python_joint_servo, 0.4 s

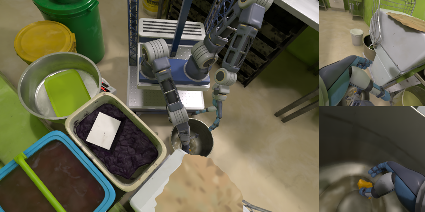R joints -23 111 20 69 20 -45 3, 603 170 44, 3 32 -95, 99 -13 -2, 43, tips 13 12 105, 20 67 106, 5 68 106, -8 34 55. L joints -69 -16 -66 146 19 -7 46, 590 83 692, 38 -71 -58, -70 -64 32, 81, tips 13 10 103, 18 -89 104, 3 -89 105, -11 -90 102. Torso joints 145. Camera 898 -234 1520, -41 12 -90, 3 99 12
right.servo_j([-0.404, 1.939, 0.355, 1.210, 0.352, -0.786, 0.046])
right.gripper.move(0.043)
right.move_thumb(0.013, 0.012, 0.105)
right.move_index(0.020, 0.067, 0.106)
right.move_middle(0.005, 0.068, 0.106)
right.move_ring(-0.008, 0.034, 0.055)
left.servo_j([-1.210, -0.280, -1.146, 2.541, 0.332, -0.127, 0.808])
left.gripper.move(0.081)
left.move_thumb(0.013, 0.010, 0.103)
left.move_index(0.018, -0.089, 0.104)
left.move_middle(0.003, -0.089, 0.105)
left.move_ring(-0.011, -0.090, 0.102)
torso.move(0.145)

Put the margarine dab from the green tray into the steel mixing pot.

right.servo_j([-0.325, 1.707, 0.393, 1.561, 0.352, -0.885, 0.064])
right.gripper.move(0.058)
right.move_thumb(0.013, 0.003, 0.105)
right.move_index(0.020, 0.076, 0.106)
right.move_middle(0.005, 0.075, 0.106)
left.servo_j([-1.193, -0.279, -1.129, 2.539, 0.336, -0.120, 0.806])
torso.move(0.144)
